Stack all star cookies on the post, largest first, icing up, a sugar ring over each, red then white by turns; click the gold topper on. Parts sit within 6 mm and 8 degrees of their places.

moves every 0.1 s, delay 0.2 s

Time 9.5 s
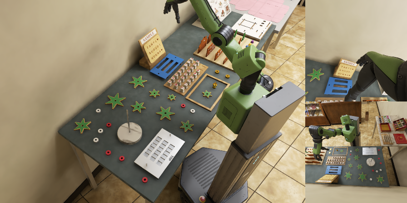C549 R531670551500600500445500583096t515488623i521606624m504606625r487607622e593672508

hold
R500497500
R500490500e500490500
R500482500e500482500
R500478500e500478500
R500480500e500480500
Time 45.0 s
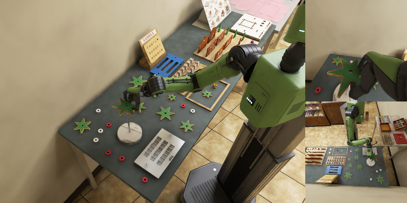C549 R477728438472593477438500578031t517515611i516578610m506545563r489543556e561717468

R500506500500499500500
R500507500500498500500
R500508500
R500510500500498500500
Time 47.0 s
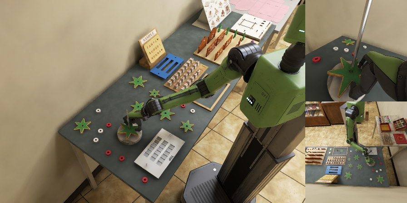C549 R476779439481594471417501556031t516516611i516578610m506545563r489543556e576724465

hold
R500501500
hold
hold
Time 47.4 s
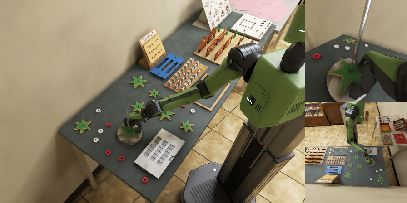C549 R476782439481594470416500554031t516516611i516578610m506545563r489543556e576724464

R500497500t501514498i502486496
R500494500t500505500i500495499
R500492501t500499501i500501501
R502492503500501501500t500499503i500502504
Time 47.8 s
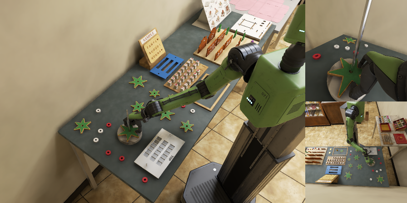C549 R477781439481594470416500554031t516515611i516578610m506545563r489543556e576724464

R507488511501501501500t500498505i500503506
R515485518502502501500t499498505i500502505
R528485519502500501500t500498503i500502504m500499502r500499502
R540488514502497500500t500498501i500502502m500499506r500499505
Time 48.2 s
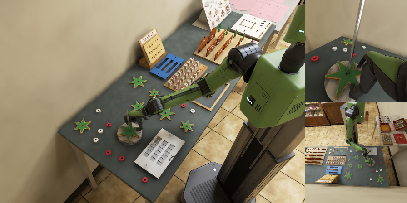C549 R478777442479594472417498555035t516513615i515581615m506545563r489543556e577723468

R545487500501493500500t500498499r500499505
R542485484500491500500t499498499i500501500m500500506r501499506
R521484468498491501500i500501500m500500506r501499505
R497483456497493502500t499499500
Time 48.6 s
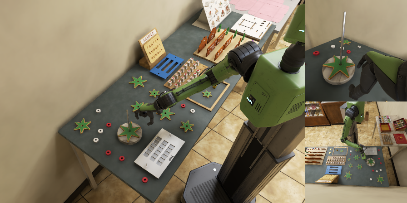C549 R495771445480594473414496550038t516510617i515584617m506544568r489541561e589717482

R478483453497496502500m500500503r500500502
R469484455497498501500
R464486458497498501500m500500501
R461488462497498501500
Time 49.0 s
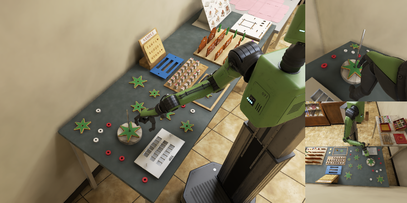C549 R492763428480592467410496543040t515509616i515584617m506544574r490540565e590722474

R457491466497498501500
R454495471497499500500
R450502482498501500500
R449509494499503500500
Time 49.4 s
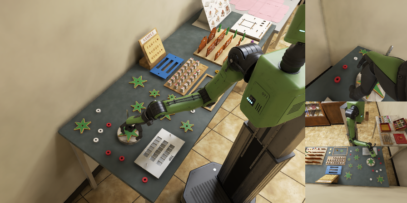C549 R475759412481591463409497540040t515509617i515584617m506544574r490541566e576728454

R454516503499503500500
R461521509500503499500
R474525509500503499500
R486526507
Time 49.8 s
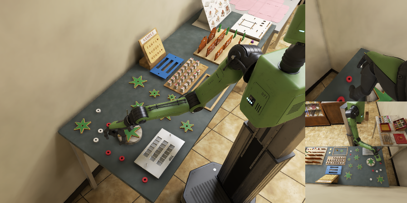C549 R453765409481591462410499544040t515509617i515584617m506544574r490541566e555722441

R495522505
R499515504500500500500
R500508502
hold
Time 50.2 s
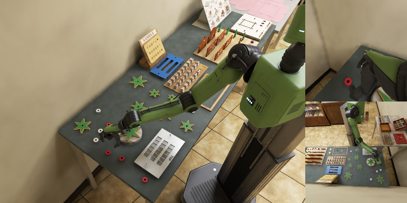C549 R449774410481590462411500545040t515509617i515584617m506544574r490541566e551720438

hold
hold
R499504496500499500500t501507491i501492490
R497508491500498500500t501509494i500494496
R495512487500497500500t500509499i500492499m500500498r500500499
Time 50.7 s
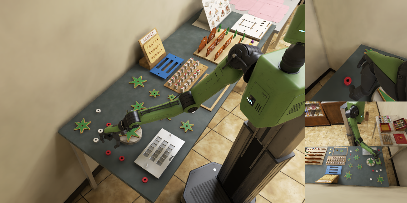C549 R449775410481590462411500545040t515509617i515584617m506544574r490541566e551719438

R494515487500497500500t500502496i500498497m499500500r500500501
R496518490500497500500i500499495m500500501
R497519494500498500500m500500501
R499517498t500501498i500499498
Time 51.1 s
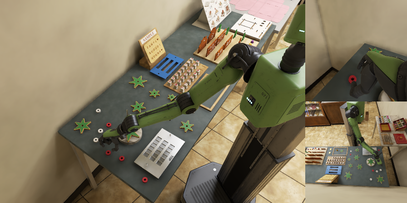C549 R447780406483590461409500541026t516519612i516575613m506544573r490541565e547717433

R500512500500499500500t500504499i501493498m500500499r500500499
R500507501t501510498i502487496m500500497r500500497
R500504500t501501500i500499500m500499500r500500499
Ri499505501m500500501r500500501
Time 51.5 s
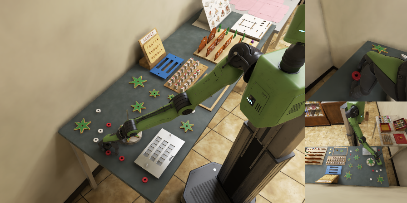C549 R446787404484590461408500539025t516519606i516574607m506544574r490541566e542713430

Rt500495501
hold
R500500501
Rt500504500i500496501
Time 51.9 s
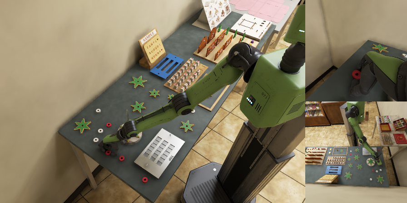C549 R446788404484590461408500539023t517520606i516573607m506543574r490541566e542713429

R500502500t501512500i501489501
R500503500t501511500i501488500
R500503500t501509500i502488500
Rt499498500i500499499
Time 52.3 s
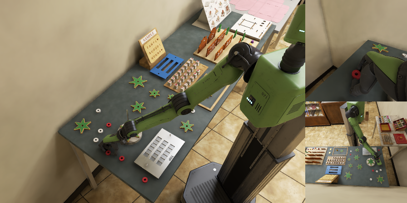C549 R446789404484590461408500539015t517526607i517568608m506544574r490541566e541712429

Rt499496499i500499498m500500498r500500498
R501503500m500500497r500500497
R501501500t500500499i501496499m500500497
R501498500m500500497r500500497
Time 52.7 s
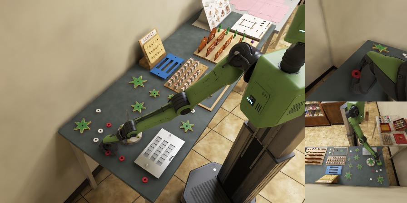C549 R446789404483590461408500539014t517525606i517565608m506544573r490541565e540712429

R500493500t500502500m500500497r500500497
R498485499501500500500t500502500
R498477498501500499500
R499468497501501498500
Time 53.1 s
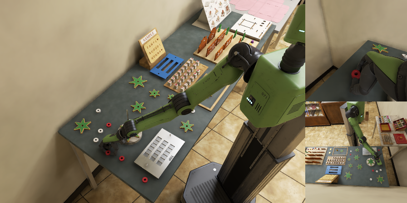C549 R446787404484591461408500539013t517525606i518564608m506544569r490541561e542713429

R501460497500503497500r500501500
R503455500499505496500
R506453505499507496500
R512456513498510497500
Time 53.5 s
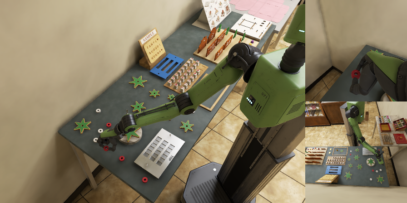C549 R446772403486591462409503542013t517526607i518564608m506544569r490541561e546716432

R518461519497512497500
R521463523499512496500
R521462524502510496500
R517460521503508496500
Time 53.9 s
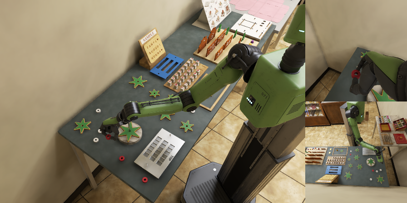C549 R452754410484591462417509555013t517526607i518564608m506544569r490542561e550719439

R514458520504507497500
R515462525504508499500
R519468529504509501500
R522480528502509505500
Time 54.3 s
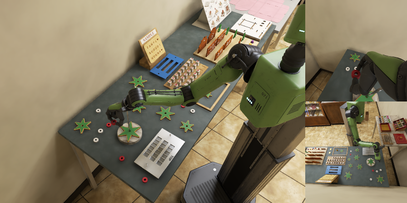C549 R459736420484593468425509565013t517526607i518564608m506544569r490542561e550718446

R523490525500508508500
R522497519499506508500
R519500514499504506500
R513502508
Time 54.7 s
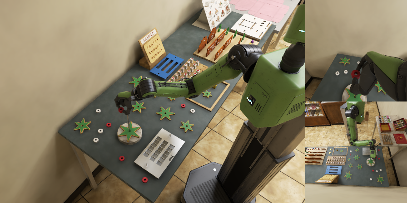C549 R468729432472592472433502574013t517526607i518564608m506544569r490542561e555718459

R508502505500502501500
R503501502500501500500
hold
R500500500
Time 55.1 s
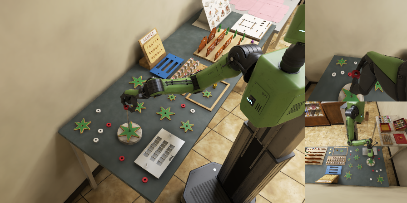C549 R473729435467590473436500577013t517526607i518564608m506544569r490542561e561718467

hold
hold
R500502499
R500504499
R500505500500499500500
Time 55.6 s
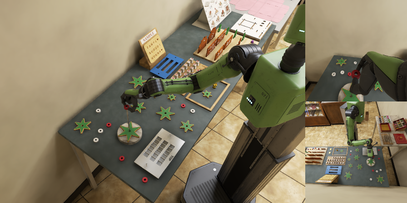C549 R473730435467590473436500577013t517526607i518564608m506544569r490542561e562718468

R500506500
R500508500500499500500
R500510500500498500500
R500512500500498500500
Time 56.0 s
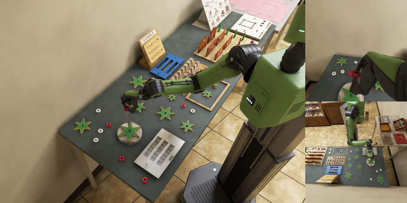C549 R473732435468590472435500576013t517526607i518564608m506544569r490542561e563718468

R500514500500498500500
R500519499500496500500
R500526499500495500500
R500534500500494500500
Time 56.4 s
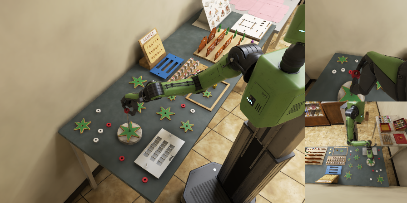C549 R473738435469590471432500574013t517526607i518564608m506544569r490542561e565719468

R500539500500493500500
R500541500500493500500
R500542500500493500500
R500542500500493500500
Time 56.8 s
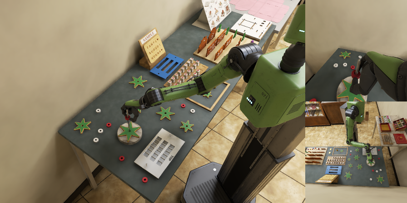C549 R473753435472591469426500567013t517526607i518564608m506544569r490542561e570721468

R500541501500494500500
R500535501500495501500
R500529500500496501500
R500522500500497500500
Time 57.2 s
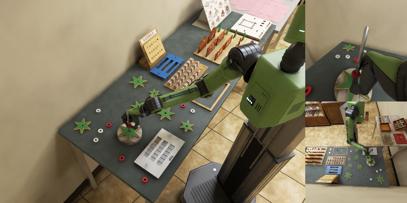C549 R473771435475591466420500559013t517526607i518564608m506544569r490542561e574723466

R500515500
R500509500500499500500
R500506500
hold
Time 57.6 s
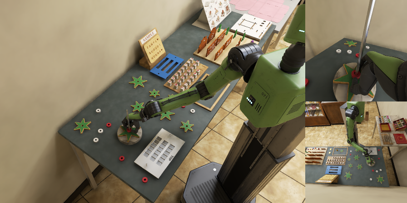C549 R473780435476591465417500556013t517526607i518564608m506544569r490542561e575725463

hold
hold
Ri500499500
R500498500t501500500i500499500
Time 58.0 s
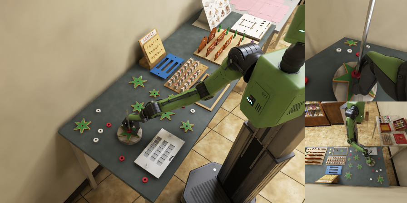C549 R473781435476591465417500556013t517526607i518564608m506544569r490542561e575725462

R500494501500501500500t500498500i500501500
R501490503500502500500t500497500i500503499
R507488511500503500500t499496500i500504500
R513489522500505500500t499493500i499510499m500500501r500500501
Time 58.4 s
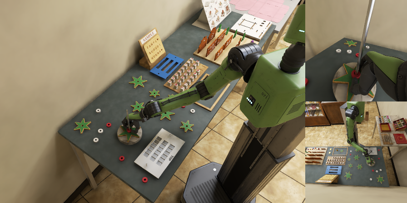C549 R473779435476591465418500557015t518525607i518565608m506544569r490542561e575725463

R519492532500507500500t498491502i498512500m500500503r500499503
R521495539500509500500t499494501m500500504r500499504
R513501544500512498500m500500504
R503505545500516497500r500500502
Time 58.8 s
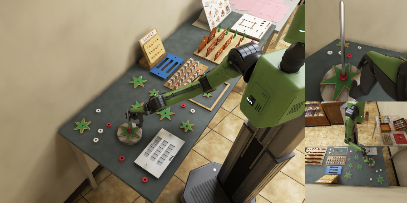C549 R479775446473591467423500564029t516516608i516576608m506543571r490541563e579721472

R496507544500518497500
R493507542500519497500m500500501
R491505540500519498500
R492503539500518499500
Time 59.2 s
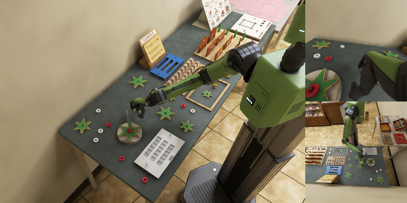C549 R480777466469592474440502580031t516515608i516579608m506543574r490541565e579716482

R493502539500518499500
R494502538501519499500
R495501537501519499500
R496501535500519499500
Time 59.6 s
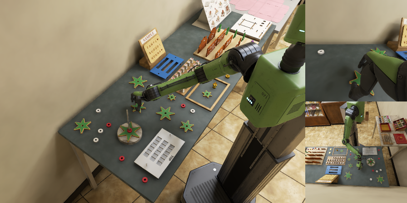C549 R477779482465592483464504593031t516515608i516579608m506543574r490541565e574714482

R499500534500519500500
R501499534501518500500
R502498533501518500500
R503497531501519500500
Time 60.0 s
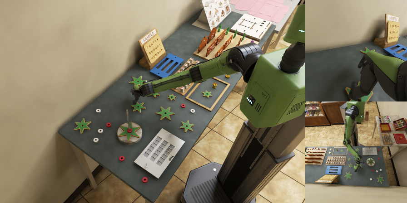C549 R475780498462592494492504600031t516515608i516579608m506543574r490541565e567712481

R505497530501519500500
R507497529501519501500
R508496527501519501500
R510496526501518500500
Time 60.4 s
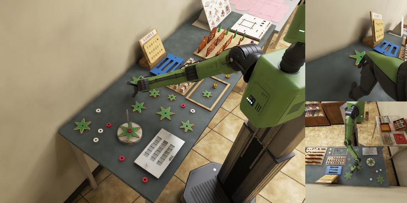C549 R476779512462592505520503598031t516515608i516579608m506543574r490541565e560710480

R511496524501518500500
R513496523501519501500
R514495521501519501500
R515495520502518500500
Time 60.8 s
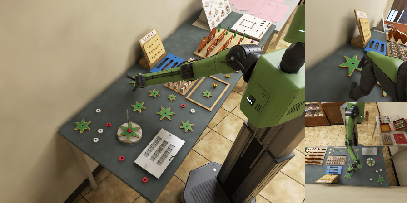C549 R480778523464592517546502589031t516515608i516579608m506543574r490541565e554707479

R516495517502518500500
R516495515502517500500
R515495512501514500500
R512496509501512500500
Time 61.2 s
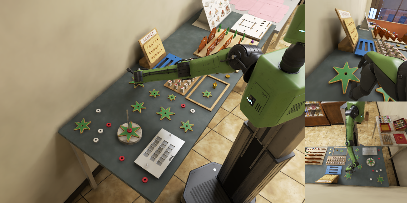C549 R487776532469591528568501573031t516515608i516579608m506543574r490541565e549703478

R509497506501509500500
R507498503501505500500
R504499502
R501499500500501500500
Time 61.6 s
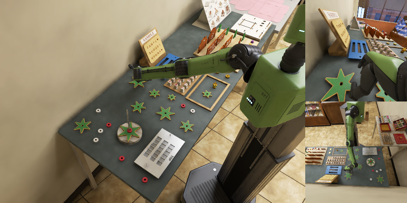C549 R492775536474590534579500561031t516515608i516579608m506543574r490541565e545701477

R500499500
hold
Rt499496504i499504506
R499501500500498500500t499494509i499505510
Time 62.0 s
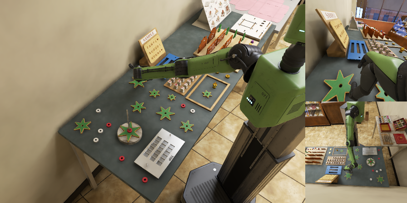C549 R492775536474590534580500560031t516515608i516579608m506543574r490541565e545700477

R497501501500495500500i499505509
R496502502500493500500i500502504
R494503503500492500500t500499502
R493504503500489500500
